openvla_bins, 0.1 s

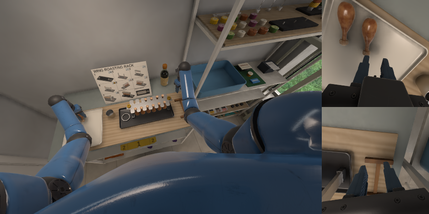R 151 -140 878, 0 50 86, 87 -43 25, 36. L -600 75 816, 0 48 88, 83 -48 27, 28. Base. Head -14 60. Camera 824, 0 -50 -87

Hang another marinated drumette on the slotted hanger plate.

128 128 128 128 128 128 98 123 130 128 127 127 127 76 128 128 128 128 128
